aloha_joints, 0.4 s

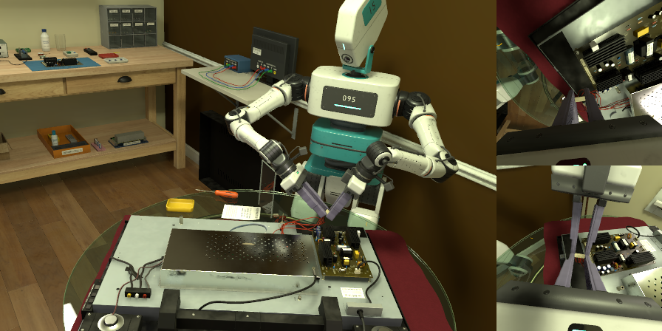R joints 68 30 -73 79 -72 59 -55, 526 20 135, -2 75 -66, 100 3 0, 25. L joints 63 25 -54 84 78 -89 -40, 526 52 132, 1 -42 -91, 100 2 0, 25. Torso joints 296. Base. Camera 1865 216 888, -86 -30 -42, -36 93 6
[1.102, 0.436, -0.950, 1.463, 1.366, -1.561, -0.693, 0.19, 1.192, 0.517, -1.275, 1.386, -1.252, 1.038, -0.961, 0.19, 0.296, 0.000, 0.000, 0.000]

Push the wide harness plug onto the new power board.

[1.102, 0.436, -0.950, 1.463, 1.366, -1.562, -0.692, 0.27, 1.192, 0.518, -1.276, 1.386, -1.253, 1.038, -0.960, 0.00, 0.296, 0.000, 0.000, 0.000]
